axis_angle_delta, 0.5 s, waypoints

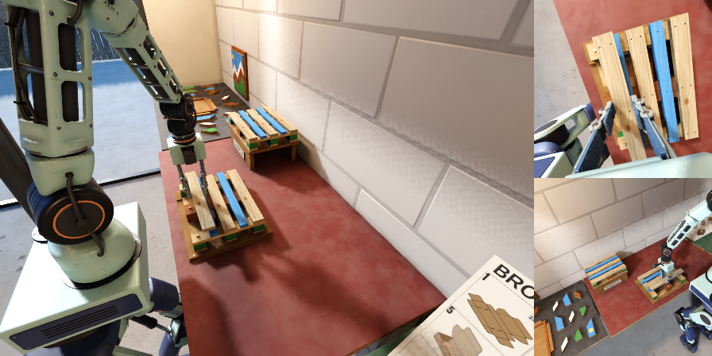R 257 238 116, 0 1 -100, 100 1 0, 35. Base. Camera 219 -451 630, 31 75 -59, 92 -39 -1

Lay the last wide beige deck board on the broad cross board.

position: -3.0 0.8 -2.0; rotation: 0.30 0.93 0.19 0.5; gripper: 0.0
base: 0.0 0.0 0.0
